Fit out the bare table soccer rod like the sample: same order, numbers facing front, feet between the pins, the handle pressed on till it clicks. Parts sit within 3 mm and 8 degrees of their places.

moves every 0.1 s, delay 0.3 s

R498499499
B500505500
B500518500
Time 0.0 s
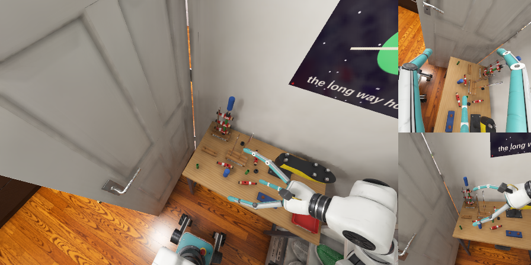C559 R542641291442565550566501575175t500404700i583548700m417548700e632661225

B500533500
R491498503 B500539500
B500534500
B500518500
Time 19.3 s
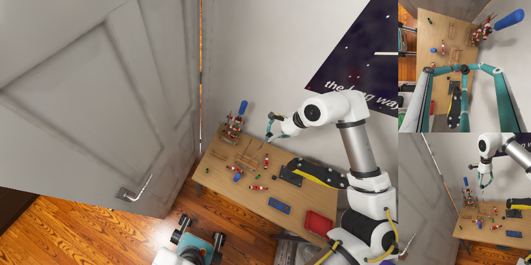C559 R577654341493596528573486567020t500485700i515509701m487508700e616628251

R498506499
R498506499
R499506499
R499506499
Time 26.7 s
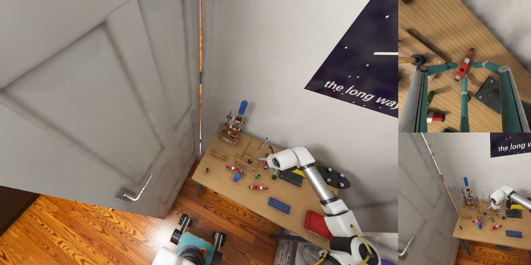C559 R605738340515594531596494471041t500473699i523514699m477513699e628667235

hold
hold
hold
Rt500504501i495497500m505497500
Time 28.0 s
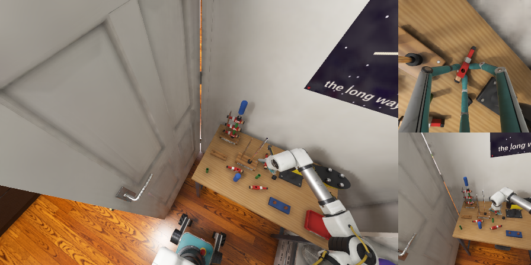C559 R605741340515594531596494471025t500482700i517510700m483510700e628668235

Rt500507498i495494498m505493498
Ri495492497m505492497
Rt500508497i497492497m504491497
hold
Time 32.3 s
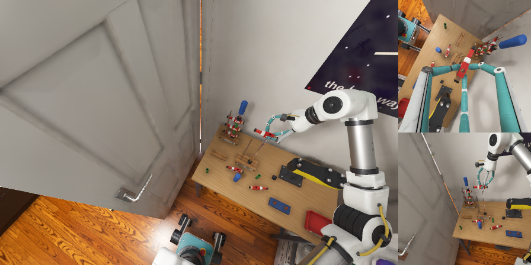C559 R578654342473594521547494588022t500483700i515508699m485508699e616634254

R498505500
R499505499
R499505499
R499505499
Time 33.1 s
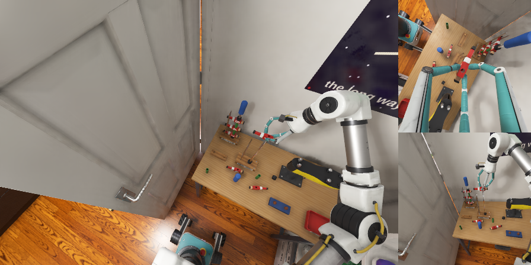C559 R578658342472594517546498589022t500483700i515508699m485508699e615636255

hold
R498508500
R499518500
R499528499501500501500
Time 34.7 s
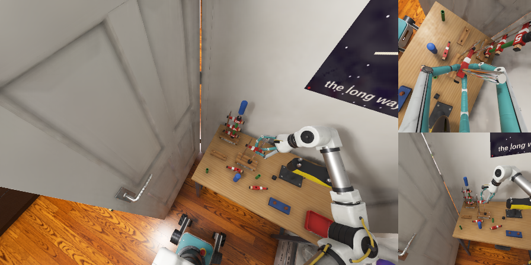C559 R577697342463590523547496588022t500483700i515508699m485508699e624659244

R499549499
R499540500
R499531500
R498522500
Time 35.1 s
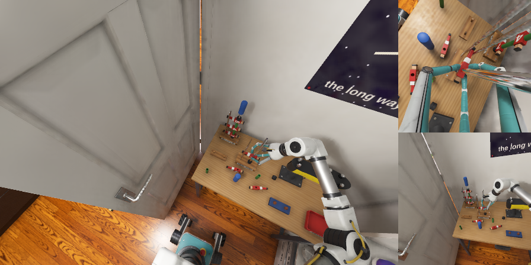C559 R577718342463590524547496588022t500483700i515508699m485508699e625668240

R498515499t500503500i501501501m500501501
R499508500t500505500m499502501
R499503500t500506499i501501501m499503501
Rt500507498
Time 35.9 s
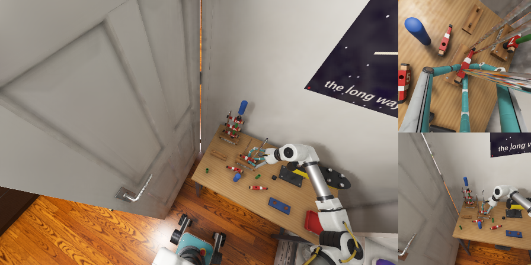C559 R577730342463590524547496588024t500484700i516511700m484511700e625675239

Rt500499500i500500501m500501500
R499497500t500499500i501501500m499501500
R499496500t500499500i502501500m498501500
Rt500498500i503502500m497501500
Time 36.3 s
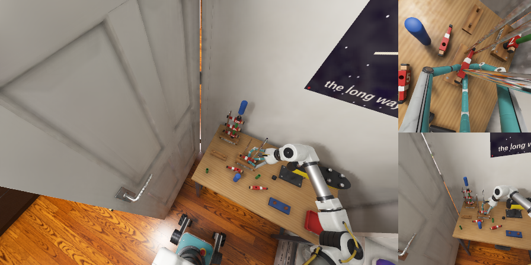C559 R577730342463590524547496588024t500483700i516510700m484511700e625675239

R499496500t500498500i503502500m497502500
R503494498500501499500t500492500i506503500m494503500
R509490496499502499500t500494499i504501499m496501499
R516486494499505498500
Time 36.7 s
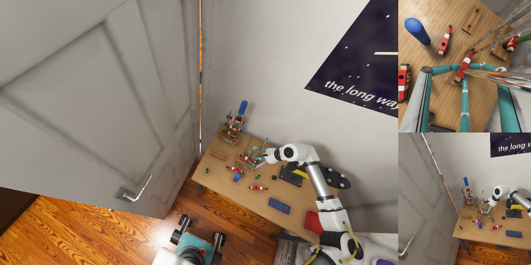C559 R577729342463590524547496588029t500481700i518512700m482512700e625675239

R520483492498507497500m500499500
R521481489497511495500
R518479485497514493500
R512479480497517492500
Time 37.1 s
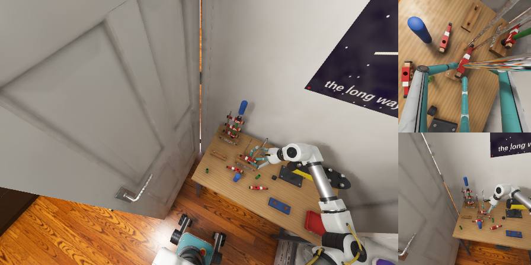C559 R581727341465590524550496587039t500474699i522513699m478513699e626673237

R504480475497519491500
R498482472497520491500i500499500
R493484471498521491500
R489488471499521491500e505484487
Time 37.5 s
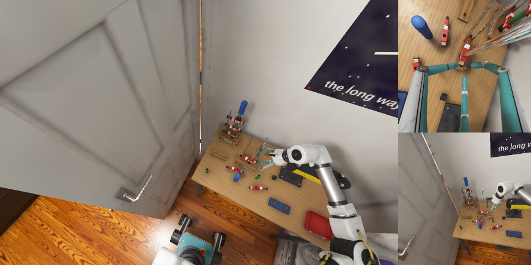C559 R588721336476593526563494578039t500474699i522513699m478513700e628668233

R488492472500521491500
R487498474500520492500
R488507477500518492500
R490515482501516493500
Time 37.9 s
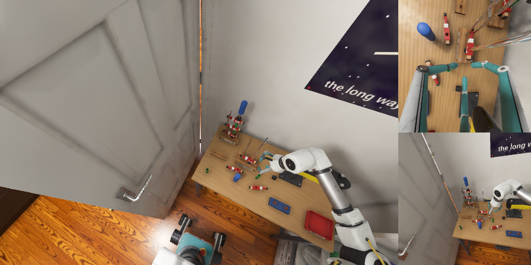C559 R587716327492595529579488561039t500474699i522512699m478513700e631663228

R492521486501513494500
R493523489501510496500
R495522493501507498500
R497516496
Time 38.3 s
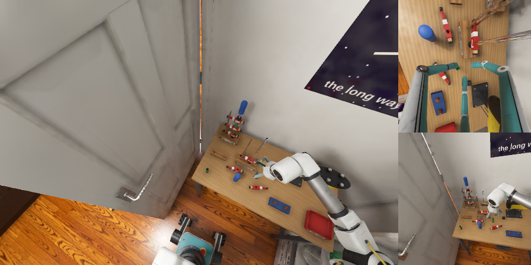C559 R585719321507595530588480543039t500474699i522512699m478513700e631661227

R498509498
hold
hold
hold
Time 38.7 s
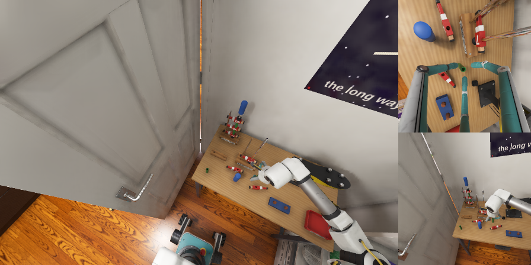C559 R584726318512595530590477536039t500474699i522512699m478513700e631664227

R502506499500499499500
R504514498
R505520498500499500500
R504523498500499500500
R502521499
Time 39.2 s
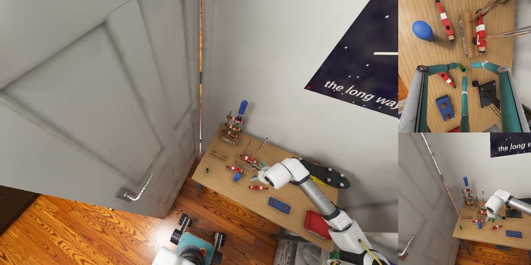C559 R585727318512595530590477536039t500474699i522512699m478513700e631664227

R500519500
R499515500
R498511500
hold
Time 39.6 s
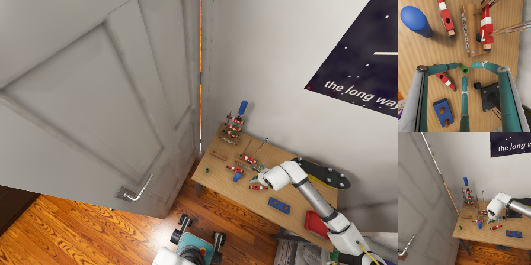C559 R586735318512595530590477537039t500474699i522512699m478513700e632667225

R498502499
hold
hold
Rt500505501i494497501m507496500
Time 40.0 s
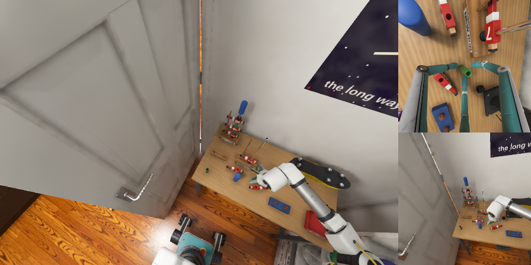C559 R586739318512595530590477537039t500474699i522512699m478513700e631669225

Rm506496500
Rt500505501i494497500m506496500
Rt500507500i493496500m507496500
Rt500507500i493496500m507496500
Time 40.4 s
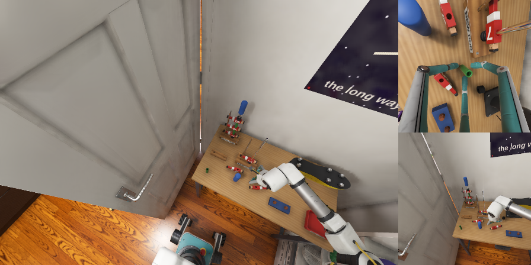C559 R586739318512595530590477537032t500477700i520511700m481511700e631669225

Rt500508499i494497499
hold
Rt500507499i496498499m503498499
R499499500t500509498i495496498m505497498
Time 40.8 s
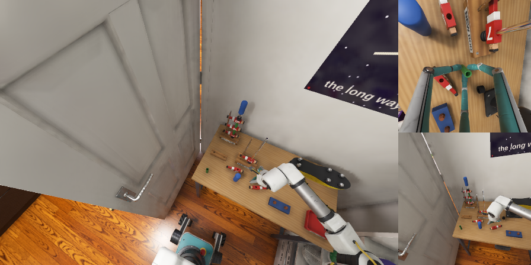C559 R586739318512595530590477537015t500485700i512507700m489506700e631669225

Rt500510498i493494498m506496497
Rt500510497i492492497m507495497
Rt500510496i491490496m507493496
Rm508491496
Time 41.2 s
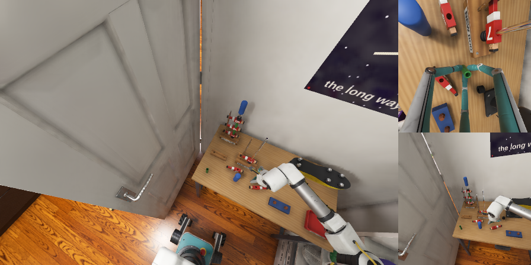C559 R586739318512595530590477537013t500488700i511508700m489507700e631669225

hold
R499493500
R498482500
R498466501
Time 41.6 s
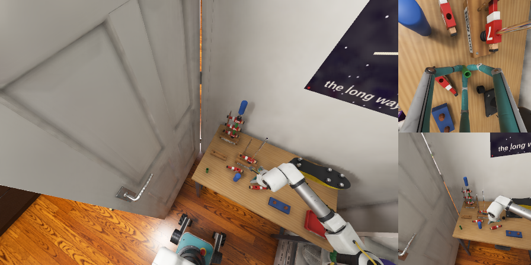C559 R586739318512595530590477537012t500488700i511507700m489507700e631669225

R498452501499500500500
R498441503
R497434503499500501500
R496430504499500501500e499472511
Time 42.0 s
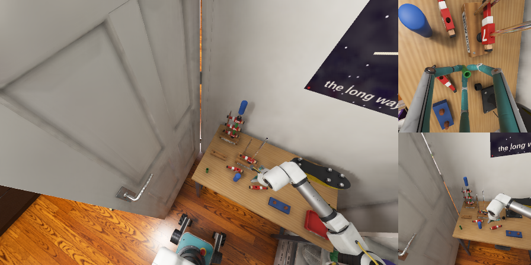C559 R586733318512595530590477537012t500488700i511506700m489506700e631667225

R496428504
R496427505499500500500
R496427505
R496427504498500501500
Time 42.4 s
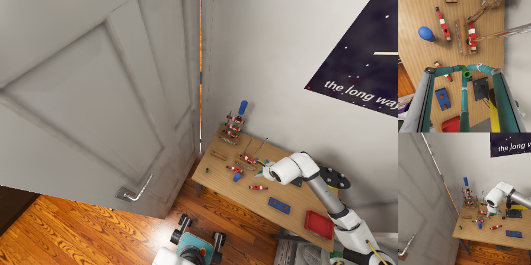C559 R586712319511595530590478538012t500488700i511506700m489506700e631660228

R496427504e491465516
R495427505e490456512
R495427506499500501500e488446507
R493428510499500501500e484444509
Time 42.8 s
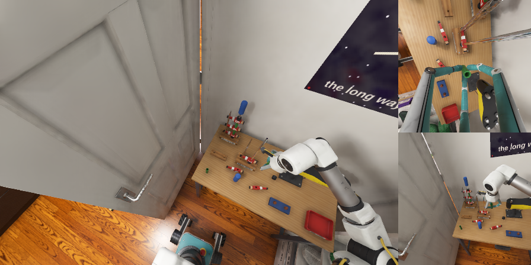C559 R585688321510595528590480538012t500488700i511506700m489506700e629649234

R493429515499501502500
R490437523498501502500
R487449532497500501500e469453524
R486467537497500501500e468456523
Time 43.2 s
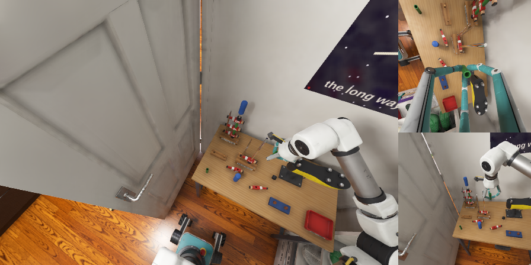C559 R583664324508596527590481538012t500488700i511506700m489506700e625633238

R486484538497500500500e470467523
R489500531
R493511522499500500500
R495513512
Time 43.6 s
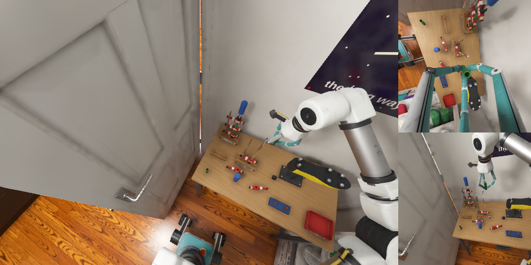C559 R579649333507597523591485539012t500488700i511506700m489506700e615617246

hold
hold
hold
hold
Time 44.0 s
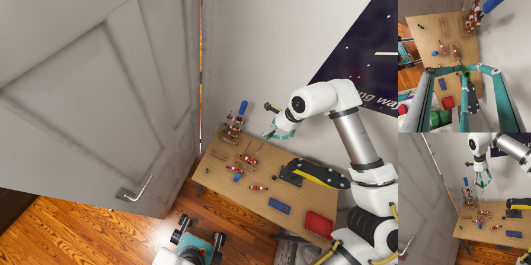C559 R577652340506598521591486539012t500488700i511506700m489506700e610614251

R499499500
R499501500
R499503500500500501500
R499505500
R499506499
R499506499
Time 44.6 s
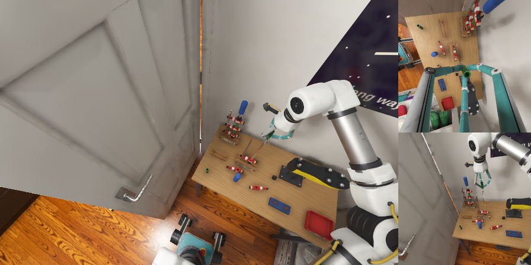C559 R577652341506597521591486539012t500488700i511506700m489506700e610615252

R499506499
R499507500
R499507500
R499506499
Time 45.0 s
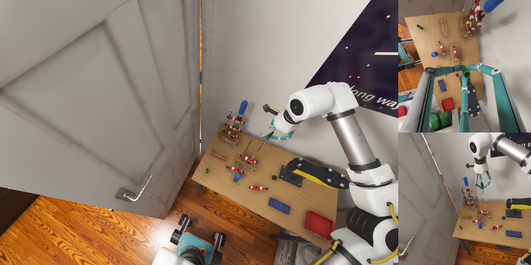C559 R577655341505598521591486539012t500488700i511506700m489506700e611616251

hold
hold
hold
R498508500
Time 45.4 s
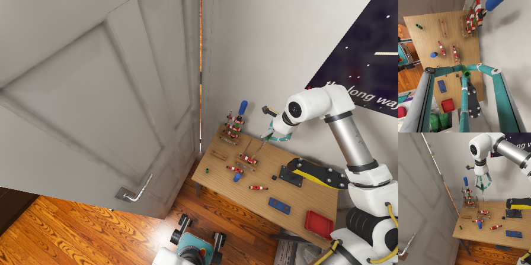C559 R577657341505598521591486539012t500488700i511506700m489506700e612617251

R498518500
R498532499501500498500
R497541499503501496500
R496548497507501492500
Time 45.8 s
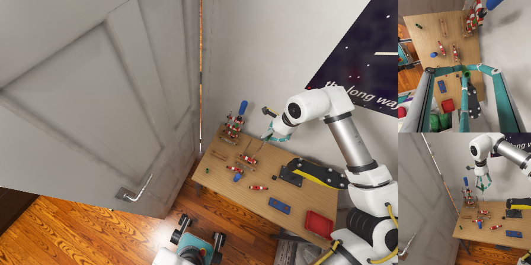C559 R577658341505598521591486539012t500488700i511506700m489506700e612618251

R495551496511501488500e514516488
R494555496512501486500e512515490
R495559497511501488500e510516493
R496562498507500492500
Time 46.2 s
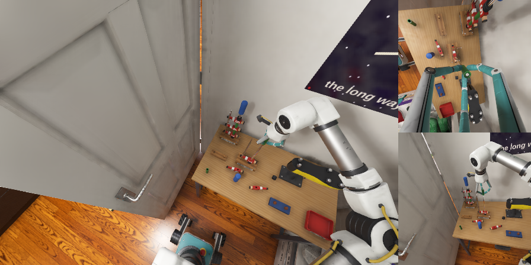C559 R577671341510597524591481538012t500488700i510506700m489506700e615623250

R498563499t500502500i499498499m502499500
R499561499t500503500i497497498m504499500
R499557499t500504500i496495497m506498499
R499550499t500507499i495494497m508497498
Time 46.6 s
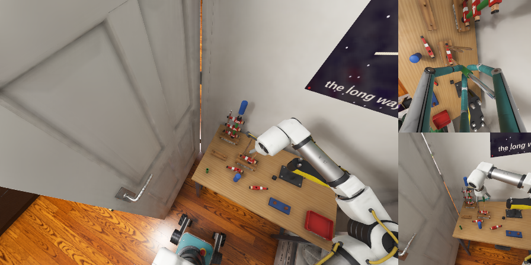C559 R577690341523591536587465533012t500488699i511507700m489506700e619628248

R498543499t500509498i494492497m509496497
R499535500t500511497i492491496m510494496
R499528500
R499520500
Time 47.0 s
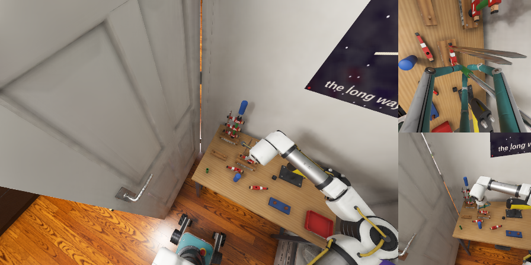C559 R577709341524590537587464533014t500487701i512507700m489507701e620636249

R499514500
R499508500
hold
hold
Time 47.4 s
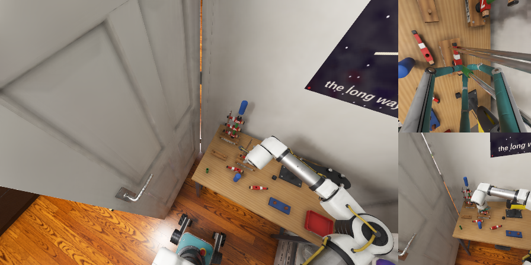C559 R577720341523590537587464533013t500488700i512507700m490507700e620641250

hold
Rt500501500i499499500m500499500
R499499500t500499500i500499500m500499500
R499498500i501500500m499500500
Rt500499500i501500500m499501500
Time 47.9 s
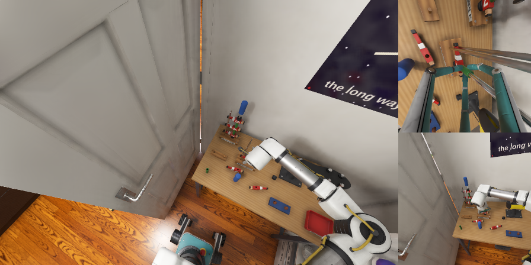C559 R577722341523590537587464533013t500488700i512507700m490508700e621643250

R499497500t500498500i502501500m498501500
R499495500t500497500i503501500m498501500
R499486501t500491499i506504499m494503499
R499476501500501501500t500488499i510506499m490505499e500489497
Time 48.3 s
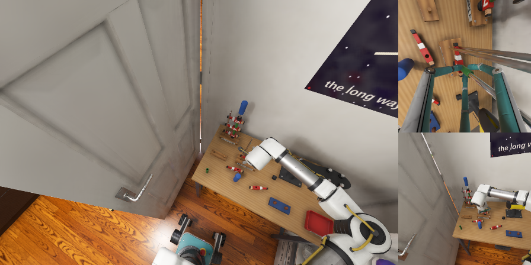C559 R577722341524590537587464533016t500486701i513508701m488508701e620642250

R498465500t500491499i507504499m491504499
R496459499499501502500
R493454498m498500500
R492451497499501503500
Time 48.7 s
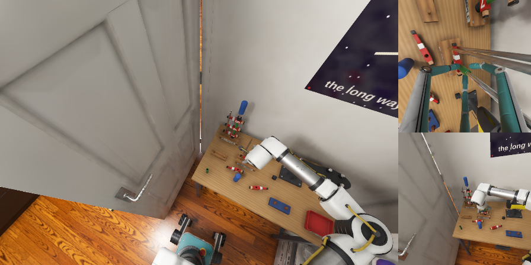C559 R577718341523590537587464533032t500477700i520511700m483512700e620641250

R490450496499501503500
R489448495498501503500t500501500
R487447494498501503500
R485445494498502504500e492476500
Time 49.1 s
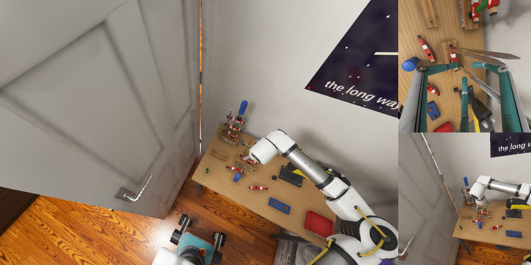C559 R576705340522591536588466533041t500473699i523513700m477513700e620635249

R482442493499503505500
R478442492499505506500
R471454492500509508500
R466473492501513510500
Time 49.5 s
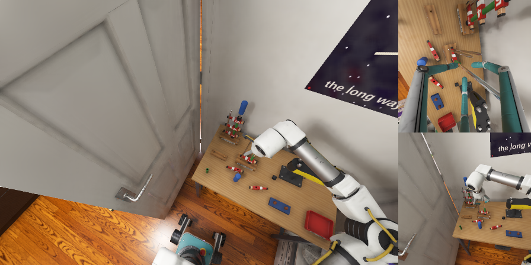C559 R572688339518592534590470532040t500474699i523513700m477513700e618628249

R465505492502515509500
R469533491503515508500
R477553488503511506500
R485561485502507505500e512526497
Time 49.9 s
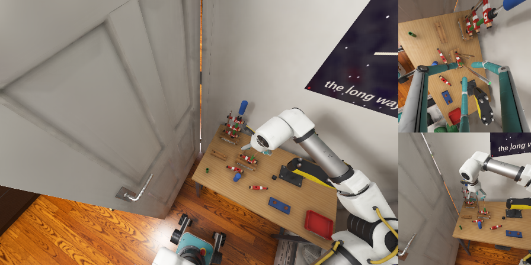C559 R564672336513594532595479524040t500474699i523513700m477513700e614621250

R492563484501502504500
R497564485500498502500
R500566488499496501500
R502566492499495501500
